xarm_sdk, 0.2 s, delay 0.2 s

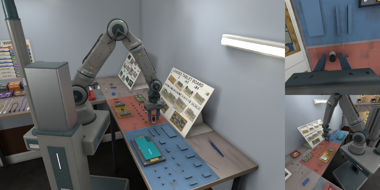R 188 -396 25, 0 0 -100, -45 89 0, 40. Base. Camera -817 -456 636, 90 12 -41, 12 -99 0
arm.set_servo_cartesian([188.3, -395.5, 25.2, 179.8, -0.2, -153.0])
arm.set_gripper_position(306)
base.move(0.0, 0.0, 0.0)

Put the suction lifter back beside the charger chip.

arm.set_servo_cartesian([187.7, -394.4, 64.6, 179.7, -0.2, -153.0])
base.move(0.0, -0.1, 0.0)
